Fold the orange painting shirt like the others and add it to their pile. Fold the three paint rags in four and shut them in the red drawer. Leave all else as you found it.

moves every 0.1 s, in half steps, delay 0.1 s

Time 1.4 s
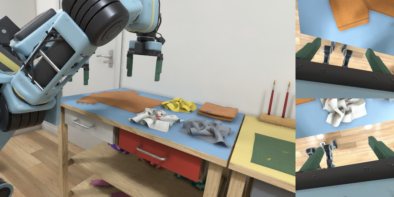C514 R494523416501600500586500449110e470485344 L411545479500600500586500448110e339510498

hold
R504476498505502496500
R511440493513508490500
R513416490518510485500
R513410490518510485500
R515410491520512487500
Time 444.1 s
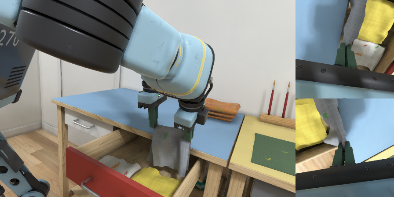C514 R535563378519591538552458574004e480494298 L507563397512599510446515417003e463483454

R502514504 L502514504
R502512501 L502512501
R501512498 L500512500
R494508491 L494510491e502498489
R487506483 L488506481e502498485
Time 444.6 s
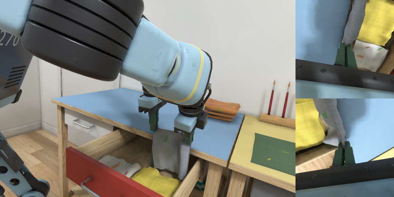C514 R536566379520591538552458574004e480496300 L508567398513599510446515417003e463485454

R486506477 L486502477e502502485
R486508477 L483506478e502504485
R485506479 L485508479
R485508479499500502500 L486508477
R484510476498500503500 L486510477
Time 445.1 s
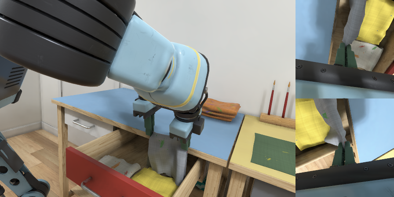C514 R532568373520591538552458574004e478497294 L504568392513599510446515417003e463485450

R484510476 L485510479
R486512477496500502500 L485512479499500502500
R486514477492498505500 L484514476498500503500
R486516477492498505500 L486516477496500502500
R487514480492500505500 L486514477
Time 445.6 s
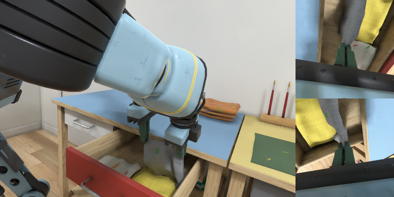C514 R528571367516593534552463577004e476497289 L500571385511599509446514417003e463488446

R491508488 L490510487497500501500
R498502496499500502500
hold
hold
R495508492496500502500 L495508492499502502500
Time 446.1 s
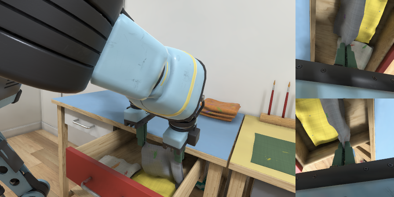C514 R526573365514594531553466578004e475497289 L498573383511599507446512417003e462490445

R491518485492500505500 L491516485498502503500
R487522483489500507500 L490520482496500502500
R489520484489500507500e505496508 L490520482496500502500
R489518484489500507500e505496508 L487522483496500502500
R490520482490498508500e503500507 L489520484496500502500
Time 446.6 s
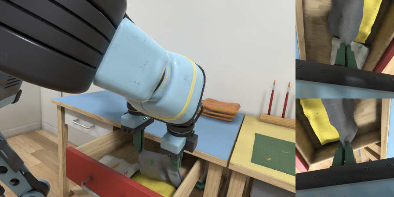C514 R524578361510597523555475580004e476497290 L496578379509600504445508417003e462493442

R488522481489498507500 L489522484494500501500
R487522483489500507500 L489522484493500503500
R489522484488500509500 L489522484492502505500
R489524484488500509500 L487522483492502505500
R489524484486500508500 L490524482493500503500
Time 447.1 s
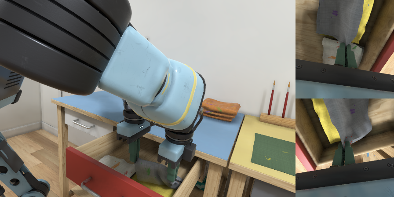C514 R521584356502599513555488583004e477498292 L492584374506600499445502417003e460498440

R490522482486500508500 L490522482495500504500e494512487
R491520485488498509500 L491522485494500506500e493510489
R491518488489498507500 L491520488492500505500
R490520489489500507500 L491520488493502503500
R491522488489500507500 L491520488493502503500
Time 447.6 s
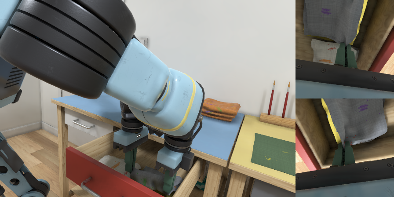C514 R518589352495600501555502584004e478500297 L490590370502600493445495417003e458502438

R492520486491500506500 L491518488492500505500
R491518488491500506500 L491518488492500505500
R495510492
L497504498
L500500500
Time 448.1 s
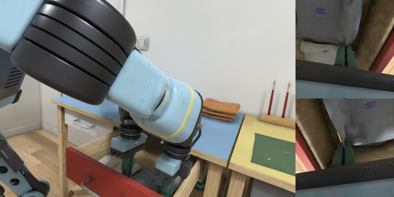C514 R516594349490599494555510583004e478503301 L488594368499599488445489417003e457507436

hold
hold
R498500499500500500510 L499500497500500500510
R496500495500500500508 L498500496500500500509
R497500493 L496500495
R497500493500500500506 L496498495500500500505
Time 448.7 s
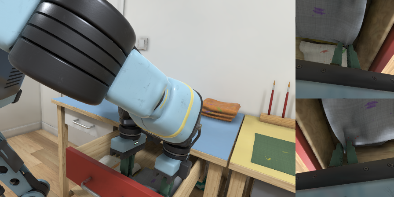C514 R516594348490599494555510583012e477503300 L488594367499599488445489417012e457507436

R497500493 L496498495
R497500493500500500505 L496500495500500500506
R496500495 L496500495
R496498495 L498498496
R498492496 L499492497
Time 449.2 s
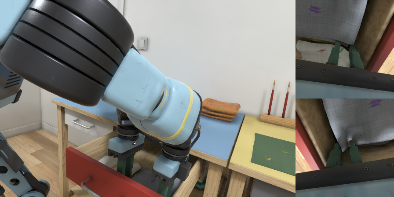C514 R515594347490599494555510583022e477502298 L487594366499599488445489417023e456507435

R501484498 L499486497
R500482500 L500482500
R500478500 L500478500
R502464504 L502464504
R504448509 L505446508
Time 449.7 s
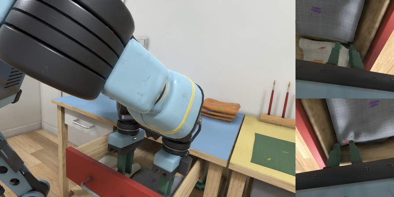C514 R515589347490599494555510583022e477500296 L486589365499599488445489417023e457505437

R505438510e509464496 L506438509e515460521
R507438511 L507440511e515458521
R513438520 L512440519
R517442527 L517440529
R521440531 L520438533
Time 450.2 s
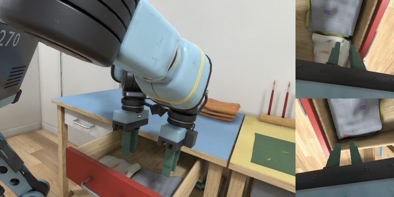C514 R517572351490599495555510583022e479492295 L489572369499599488445490417023e461495443

R520440533 L520440533
R520440533 L521440531
R519444530 L517444529
R512466519 L513466517e503474514
R503488507
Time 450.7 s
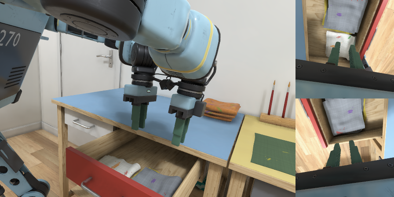C514 R522556359490599495555510583022e483486302 L494556378499599488445489417023e463486452

L500500500
R501500498
R495502497501500498503e500492493 L500498504502500501504
R473504479507500493500 L490494524504502500500
R448506459516500486500 L480488544508504498507
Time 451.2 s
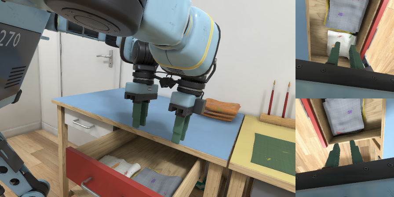C514 R521556359491600496555509583025e483484302 L494556379498599489445490417027e463484453

R433508449520500482500 L475484555511504497500
R430506450521500480504 L474484557510504499504
R433506452520500482500 L477484556510504499500
R434508455520500482500 L477486556510504499504e492474540
R438520467522502483500 L479486550507504500500
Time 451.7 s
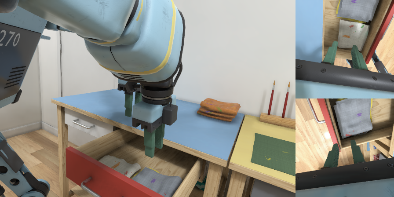C514 R504558346509599514554484582029e470485273 L487552394500600498441499419038e461479465

R444530480526500485503 L480488544502504501504
R449534487526500485500 L484488542
R451534488524500484500 L484488542500504500503
R449534487527500483500 L482488541
R447534486527500483503 L481490542502504501504
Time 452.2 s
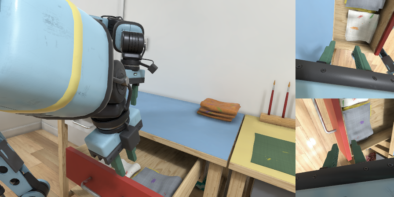C514 R489566340524590535550457576032e452489255 L482548406501600500438500421046e458475476

R447532486524500484500 L482488541
R451532488524500484500 L482490541500504500504
R459538498523500486500 L480490544e477486542
R469544509519500488500 L476492546499502502503e474486543
R475546513516500489500 L476492546501504503500
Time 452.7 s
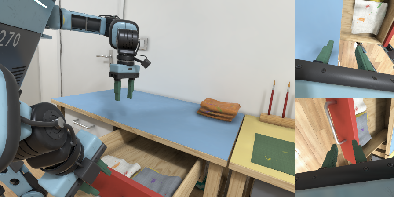C514 R476576338535576554542435563035e437493246 L477545418501600500436500423057e452472488

R477546514513500490500 L476494546502504501503
R475546513513500490500 L474494545
R477542511515500491500 L475494544500502500500
R484526507509500494500 L486496527
L496498510
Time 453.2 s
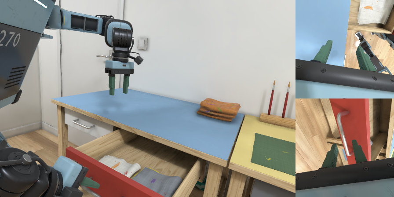C514 R469588341541565564536424554035e429506248 L470543430500600500434500425060e443471499

R503500499501502498500
hold
R500500500500500500500
hold
hold
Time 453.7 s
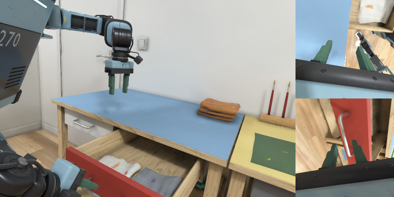C514 R470588341542564564535423554035e427507248 L470543430500600500434500425060e442471500

R505510510500500500497
R513518520
R517520527
R516520524500500500495
R514520523
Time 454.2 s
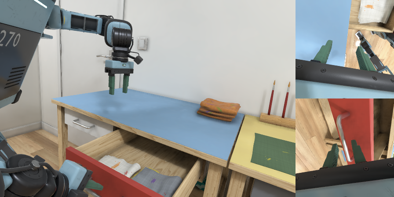C514 R472592346542564564536423553028e429511251 L470543430500600500434500425060e442471500

R511518521e519516519
R507512511
hold
hold
hold
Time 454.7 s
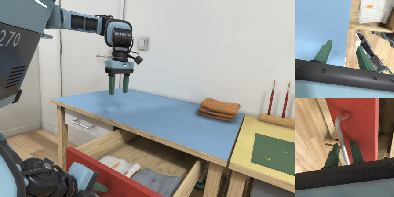C514 R474595349542564564536423553027e433515254 L470543430500600500434500425060e442471500

hold
R500500500500500500492
hold
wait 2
R502500501500500500492
hold
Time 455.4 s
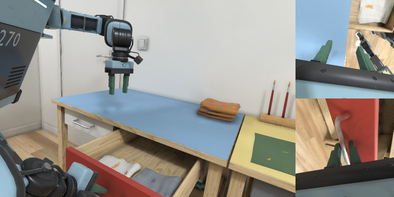C514 R474595349542564564535423553019e433515254 L470543430500600500434500425060e442471500

R501500503
R499500502500500500496
hold
R502498501
R501498503500500500495
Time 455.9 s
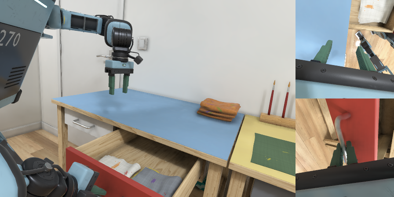C514 R475595349542564564535423554010e433515255 L470543430500600500434500425060e442471500

R501498503500500500495
hold
hold
R505498510
R511498516
R513498520
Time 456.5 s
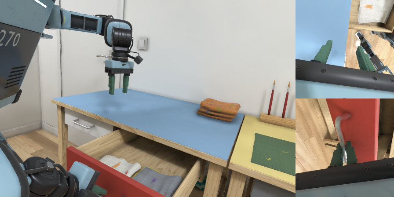C514 R475595350542564564535424554010e434515255 L470543430500600500434500425060e442471500

R513498520
R518498528
R523498535
R527498540
R527498540
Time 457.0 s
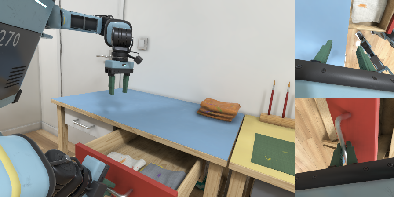C514 R480595358542565564535424554010e439518260 L470543430500600500434500425060e442471500

R527498540
R525498539
R525498539
R527498540
R527498540
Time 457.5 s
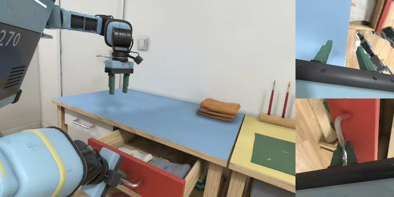C514 R487595368542565564535424554010e447521268 L470543430500600500434500425060e442471500

R525498539
R525498539
R527498540
R527498540
R526498537
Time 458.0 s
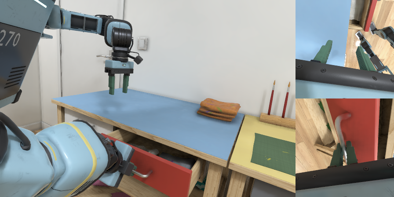C514 R494595379542565564535424554010e454523278 L470543430500600500434500425060e442471500

R526498537
R528498538
R527498540
R528498538
R526498537
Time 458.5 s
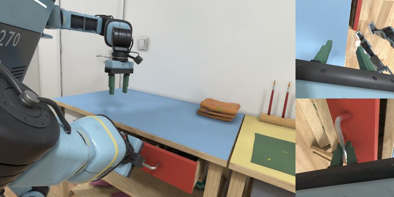C514 R501595390542564564535424554010e460524288 L470543430500600500434500425060e442471500

R525498536
R520498529
R515498521
R513498517
R513498517
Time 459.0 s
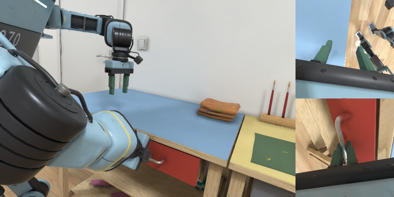C514 R506595398542564564535423554010e465523297 L470543430500600500434500425060e442471500

R513498517
R513498517
R508498510
hold
hold
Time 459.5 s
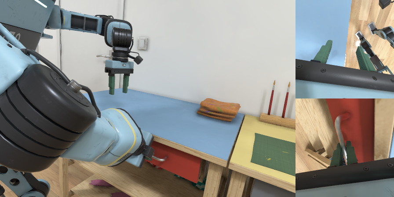C514 R509595402542564564535423554010e466523302 L470543430500600500434500425060e442471500

R503498502500502500505
R504498505
R506498506
R506498506
R506498506
R506498506
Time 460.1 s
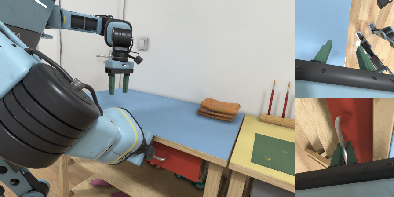C514 R510595403542564564535424554010e467523303 L470543430500600500434500425060e442471500

R506498506
R506498506
hold
hold
R506498506502500501507
R505498503502500501510
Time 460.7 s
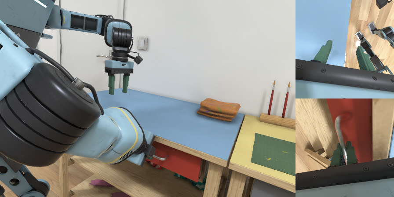C514 R510595403542565564535424554010e467523304 L470543430500600500434500425060e442471500

R503498502500502500506
R495504497500502500504
R495500497
R496500495500500500512
R498498496
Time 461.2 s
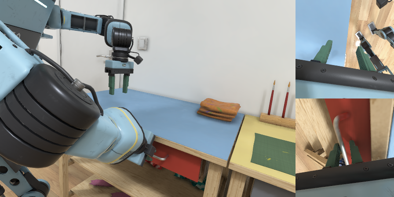C514 R510595403542564564535423553031e467523304 L470543430500600500434500425060e442471500

R498496496
R489486484
R481472470
R479466466
R478464468500500500509
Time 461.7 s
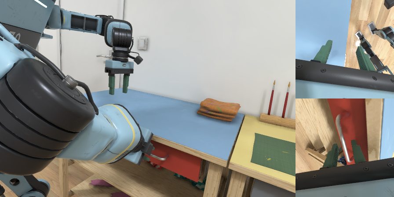C514 R507590399543564564535423554032e466521298 L470543430500600500434500425060e442471500

R477462465
R476456462500500500513e500468451
R476454462
R476456462502498501507
R476456462
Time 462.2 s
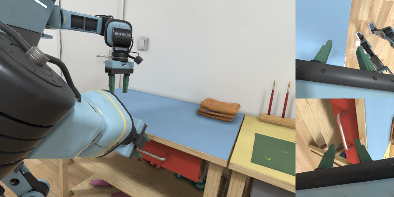C514 R501579389543564564535423554054e466514285 L470543430500600500434500425060e442471500

R476454462500500500505
R479452466
R483452471500500500505
R482452472
R483452471500500500505
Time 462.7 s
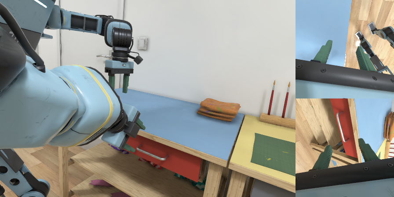C514 R495566379543564564535423553065e463506273 L470543430500600500434500425060e442471500

R483452471
R485456474
R491474485
hold
R500500500
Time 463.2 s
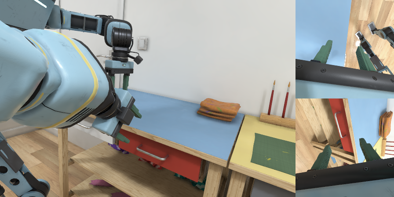C514 R491556373543564564535423553070e459499265 L470543430500600500434500425060e442471500

hold
hold
hold
hold
hold
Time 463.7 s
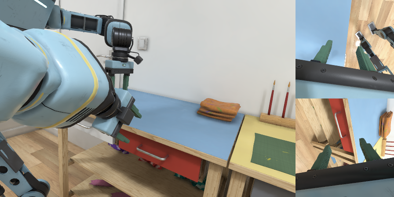C514 R491556373543564564535423553070e459499265 L470543430500600500434500425060e442471500

hold
hold
hold
hold
hold
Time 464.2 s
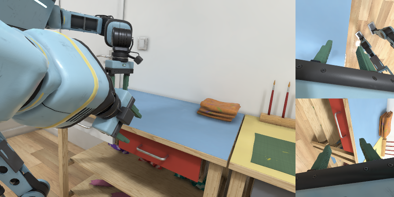C514 R491556373543564564535423553070e459499265 L470543430500600500434500425060e442471500

done
